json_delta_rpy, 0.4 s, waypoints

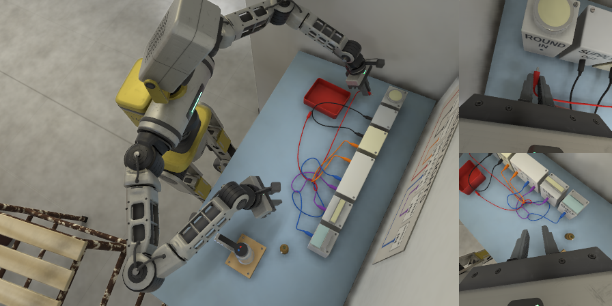R 405 -154 241, 38 38 -84, 71 -70 0, 27. L 577 418 54, 46 -7 -88, -16 -99 0, 11. Base. Camera 525 -426 1274, -27 32 -91, 92 37 -14

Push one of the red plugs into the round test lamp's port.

{"right": {"position": {"x": 0.0, "y": 0.1, "z": 0.0}}, "left": {"position": {"x": 6.9, "y": -1.2, "z": -2.0}, "grip": 0.00}, "base": {"forward": 0.2, "left": 0.0, "turn_left": 0.0}}
